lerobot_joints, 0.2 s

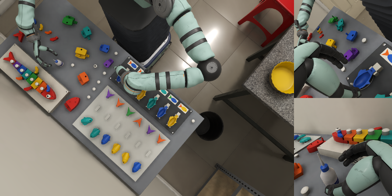R joints 49 49 -51 81 134 -35 10, 563 -103 852, -23 84 -50, 97 26 0, 49, tips 13 10 105, 20 71 105, 6 71 105. L joints 40 86 -36 121 135 -72 -34, 379 249 920, -1 0 -100, 0 100 0, 48, tips 13 -9 105, 20 -70 105, 6 -70 106. Torso joints 221. Base. Camera 456 461 1838, -7 -6 -100, -66 75 0
{"right_j1.pos": 49.1, "right_j2.pos": 49.5, "right_j3.pos": -50.8, "right_j4.pos": 80.6, "right_j5.pos": 133.6, "right_j6.pos": -35.2, "right_j7.pos": 10.0, "right_grip.pos": 60, "right_thumb_x.pos": 12.8, "right_thumb_y.pos": 9.7, "right_thumb_z.pos": 104.7, "right_index_x.pos": 20.1, "right_index_y.pos": 70.8, "right_index_z.pos": 105.3, "right_middle_x.pos": 5.7, "right_middle_y.pos": 71.0, "right_middle_z.pos": 105.3, "left_j1.pos": 40.2, "left_j2.pos": 85.7, "left_j3.pos": -36.1, "left_j4.pos": 120.8, "left_j5.pos": 134.6, "left_j6.pos": -72.0, "left_j7.pos": -34.3, "left_grip.pos": 60, "left_thumb_x.pos": 12.6, "left_thumb_y.pos": -8.9, "left_thumb_z.pos": 104.7, "left_index_x.pos": 20.1, "left_index_y.pos": -69.7, "left_index_z.pos": 105.5, "left_middle_x.pos": 5.9, "left_middle_y.pos": -69.9, "left_middle_z.pos": 105.5, "t1.pos": 220.9, "forward.pos": 0.0, "left.pos": 0.0, "turn_left.pos": 0.0}

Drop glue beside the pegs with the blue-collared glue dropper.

{"right_j1.pos": 49.1, "right_j2.pos": 47.8, "right_j3.pos": -52.2, "right_j4.pos": 80.9, "right_j5.pos": 131.2, "right_j6.pos": -32.6, "right_j7.pos": 10.4, "right_grip.pos": 56, "right_thumb_x.pos": 12.8, "right_thumb_y.pos": 11.1, "right_thumb_z.pos": 104.7, "right_index_x.pos": 20.1, "right_index_y.pos": 69.8, "right_index_z.pos": 105.3, "right_middle_x.pos": 5.7, "right_middle_y.pos": 70.0, "right_middle_z.pos": 105.3, "left_j1.pos": 40.2, "left_j2.pos": 85.7, "left_j3.pos": -36.1, "left_j4.pos": 120.8, "left_j5.pos": 134.6, "left_j6.pos": -72.0, "left_j7.pos": -34.2, "left_grip.pos": 60, "left_thumb_x.pos": 12.7, "left_thumb_y.pos": -8.2, "left_thumb_z.pos": 104.7, "left_index_x.pos": 20.1, "left_index_y.pos": -70.0, "left_index_z.pos": 105.5, "left_middle_x.pos": 5.8, "left_middle_y.pos": -70.0, "left_middle_z.pos": 105.5, "t1.pos": 220.9, "forward.pos": 0.0, "left.pos": 0.0, "turn_left.pos": 0.0}
